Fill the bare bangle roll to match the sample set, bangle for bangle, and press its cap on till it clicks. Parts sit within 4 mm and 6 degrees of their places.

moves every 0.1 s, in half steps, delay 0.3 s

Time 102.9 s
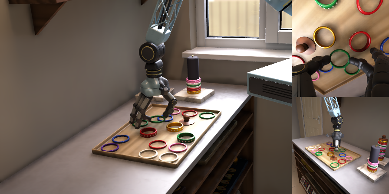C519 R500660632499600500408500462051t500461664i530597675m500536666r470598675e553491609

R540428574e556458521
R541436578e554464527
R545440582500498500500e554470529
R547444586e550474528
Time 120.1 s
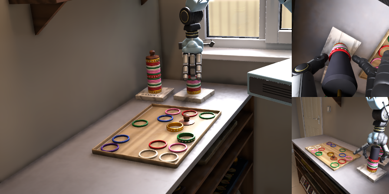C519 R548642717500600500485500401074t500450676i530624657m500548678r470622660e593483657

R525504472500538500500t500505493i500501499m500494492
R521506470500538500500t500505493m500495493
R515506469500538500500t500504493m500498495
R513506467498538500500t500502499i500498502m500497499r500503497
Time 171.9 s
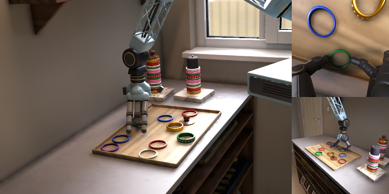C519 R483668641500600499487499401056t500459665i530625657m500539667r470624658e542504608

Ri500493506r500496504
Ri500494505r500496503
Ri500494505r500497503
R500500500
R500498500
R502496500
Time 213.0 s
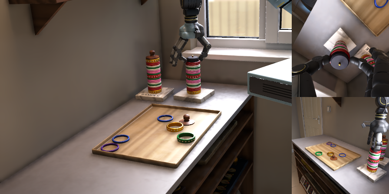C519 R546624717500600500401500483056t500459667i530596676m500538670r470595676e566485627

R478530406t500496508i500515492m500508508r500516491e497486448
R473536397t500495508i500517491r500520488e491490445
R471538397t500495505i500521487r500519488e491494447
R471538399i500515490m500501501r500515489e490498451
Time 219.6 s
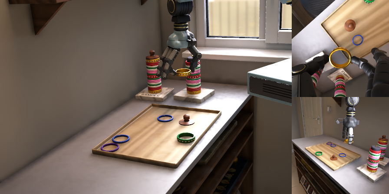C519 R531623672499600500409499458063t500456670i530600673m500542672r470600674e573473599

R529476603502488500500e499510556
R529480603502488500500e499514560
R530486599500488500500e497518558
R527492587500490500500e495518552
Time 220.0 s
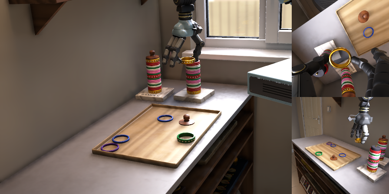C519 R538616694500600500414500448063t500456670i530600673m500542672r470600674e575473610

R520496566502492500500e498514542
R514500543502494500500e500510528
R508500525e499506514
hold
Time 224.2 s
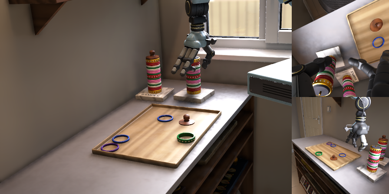C519 R549630688500600500420500440042t500466659i530623659m500531661r470622660e576474616

R469546417t500495503i500502498m500499500r500503497e474512474
R467546419t500501497e472516475
R465548419e470518475
R463548418t500503497i500502498e468522473
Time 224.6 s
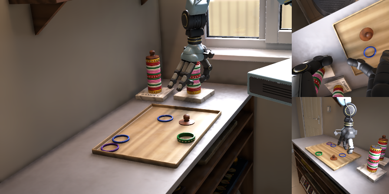C519 R544641669500600501420501440039t500465662i530623659m500527659r470621660e572475609

R463546420t500502499e468522473
R466540431t500502500i500503497r500505496e472522475
R471532443e476518480
R478520458e485512485
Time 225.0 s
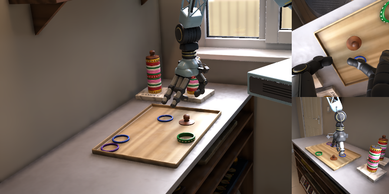C519 R536651651501600500420501440039t500467658i530622659m500529660r470621660e565479603

R484512473r500501499e491508491
R491506487e498504498
Re500500502
hold
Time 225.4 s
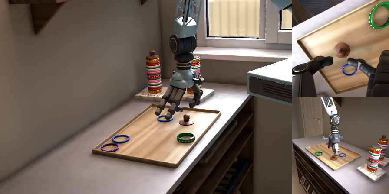C519 R530658639501600500420501440037t500468658i530622659m500529660r470625656e558484597

hold
hold
hold
hold
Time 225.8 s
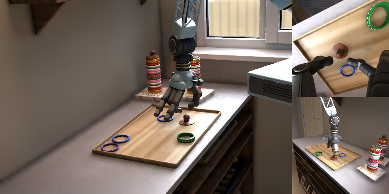C519 R529658638500600500420500440037t500468658i530622659m500529660r470625657e558484597

R502512498
R504524496
R502534496
R502538500
R500530500
R500518500
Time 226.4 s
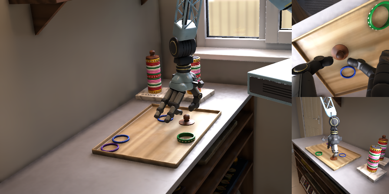C519 R530661638500600500420500440037t500468658i530622659m500529660r470625657e557485598

hold
hold
hold
Rt500502500i500503497m500498500
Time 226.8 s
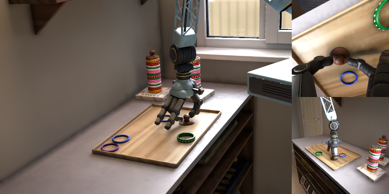C519 R530667638500600500420500440037t500468658i530622659m500529660r470625657e553489603

Rt500505500m500495500
Rt500509500m500491500
Rt500511500i500503497m500489500
Rt500500499m500498499r500499501
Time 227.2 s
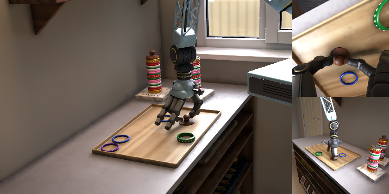C519 R530667638500600500420500440036t500469658i530622660m500529660r470625657e553489603

Rt500502498i500501499m500495497r500496503
Rt500504496i500497502m500490494r500493506
Rt500507496i500494505m500487494r500493506
Ri500493506m500489495r500492506
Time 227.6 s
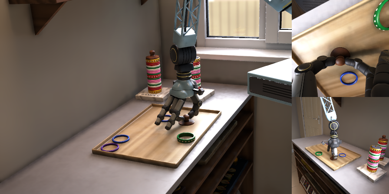C519 R530667638500600500420500440024t500474658i530621660m500522660r470624658e553489603

Rt500508497i500495504m500487495r500492506
R500498502i500495503r500492506
R500490502t500509497r500492505
R500482500i500496502r500492505e509490485
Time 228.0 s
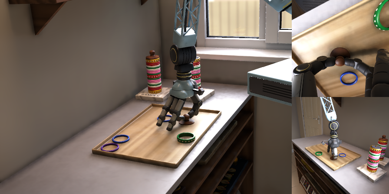C519 R530667638500600500420500440020t500476657i530612667m500520659r470614665e553489603

R502474498i500494504m500487494r500492505e514484479
R502472500i500493504r500492505e514482479
R500480500e509490487
Re503498494
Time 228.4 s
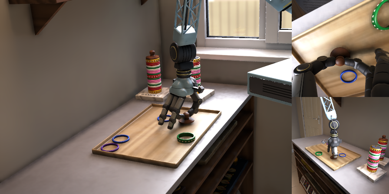C519 R530664638500600500420500440020t500476657i530608670m500520660r470606671e555488602

R500500500500498500500i500497501r500499500
Ri500497501
Ri500496502
R500496500i500496502r500498501
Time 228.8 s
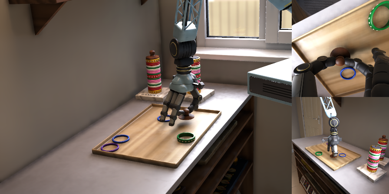C519 R530661638500600500421500439020t500477657i530601674m500520660r470599675e557486599

R502478504500502500500
R505454510i500497501r500496501
R512428527500504500500e542462474
R516412546e552458476
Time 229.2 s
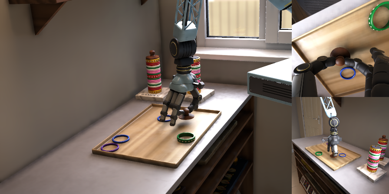C519 R530660638500600500421500439020t500477657i530597676m500520660r470599675e557485599

R521412562500504500500e553460491
R526418573500506498500
R527426579500506498500
R529432585500506498500
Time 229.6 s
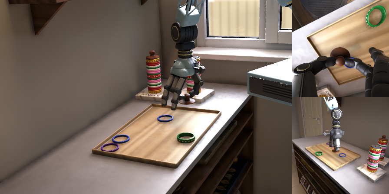C519 R532644645499600500419499441020t500477657i530594676m500520660r470595676e566477595

R532438589500506498500
R532442591500506498500e520490526
R532448593e512496527
R532454597500504500500e507500533
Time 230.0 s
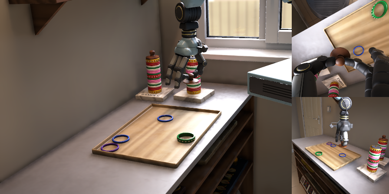C519 R539626665499600500417499445020t500477657i530594676m500520660r470595676e578469600

R534462599502506500500
R534468599502506500500
R530478589500504498500
R527488577500504498500
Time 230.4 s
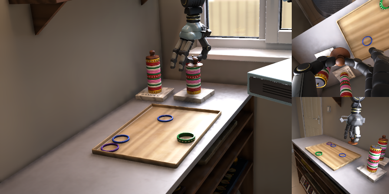C519 R546616686499600500415499448020t500477657i530594676m500520660r470595676e581469607

R519496554
R511498535502502500500e491510515
R505500516e492506505
Re496502500
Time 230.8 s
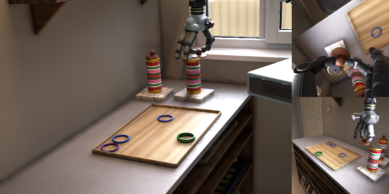C519 R552613702500600499413500450020t500477657i530594676m500520660r470595676e580471615

R502500500
hold
hold
hold
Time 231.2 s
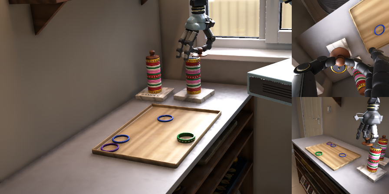C519 R553613705500600500413500451020t500477657i530594676m500520660r470595676e578472617

hold
R493500511
R486500527
R479500538
R476500542
R479502538
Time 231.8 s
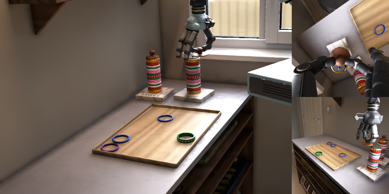C519 R552613706500600500413500451020t500477657i530594676m500520660r470595676e578473617

R483504535e480520520
R488506527e481518516
R490508519
R495510510
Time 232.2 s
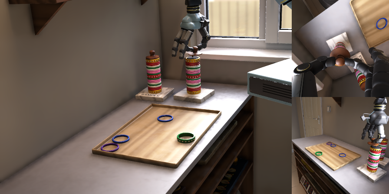C519 R548613714500600500413500451020t500477657i530594676m500520660r470595676e574477623

R498512502
R500512498
R500510500
hold
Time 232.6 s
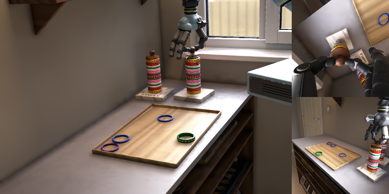C519 R545616719500600500413500451020t500477657i530594676m500520660r470595676e570481626

R500502500
hold
hold
R500506500
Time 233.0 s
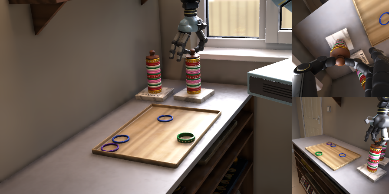C519 R545617719500600500413500451020t500477657i530594676m500520660r470595676e570481627

R500510500
R500512500
R500514500
hold
